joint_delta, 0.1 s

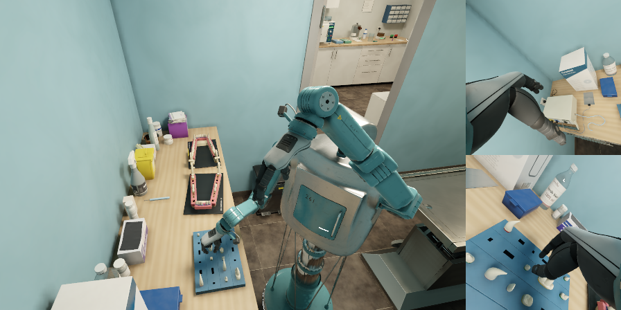R joints 13 11 -8 109 -13 -91 42, 465 -300 91, 0 -1 -100, 80 -60 1, 10, tips 15 29 125, 15 65 126, 7 43 74. L joints 138 -15 -66 20 71 -102 34, 485 -5 693, 8 0 -100, -100 0 -8, 96, tips 15 12 123, 21 -106 124, 4 -106 125. Torso joints 488. Base. Camera 873 234 1108, -59 -56 -58, -69 73 -1

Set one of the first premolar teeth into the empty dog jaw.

R491516482465508534531501t500500500i500500500m500500500 L501498500495500501498500 B500500500
